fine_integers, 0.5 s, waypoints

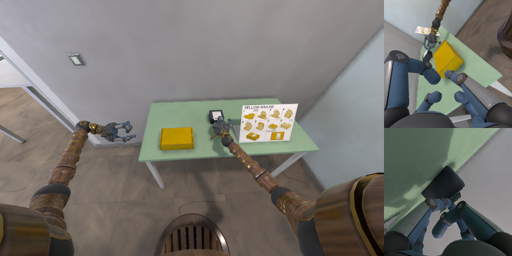R 876 -280 76, 97 -2 -26, 26 0 97, 0, tips 0 -1 175, -26 0 114, 0 13 173, -95 0 179. L 672 358 177, 0 -93 -36, -100 4 -9, 15, tips 0 0 178, 34 0 132, 0 -34 132, -34 0 132. Base. Camera 115 -3 865, 66 -4 -75, -6 -100 0
87609,-28049,7638,14066,13892,10603,0,0,-87,17529,-2566,-27,11372,7,1275,17325,-9490,-9,17874,67221,35788,17677,14112,-15582,10675,1491,0,47,17836,3388,-2,13185,18,-3404,13185,-3411,-5,13202,0,0,0

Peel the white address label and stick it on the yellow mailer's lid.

87670,-28078,10667,14061,13886,10605,0,0,1928,15950,-2590,-31,11387,7,-324,16355,-9505,-9,17866,67232,35800,17658,14115,-15583,10671,1504,0,72,17900,3398,-6,13177,-18,-3439,13241,-3422,-9,13194,1,-9,1
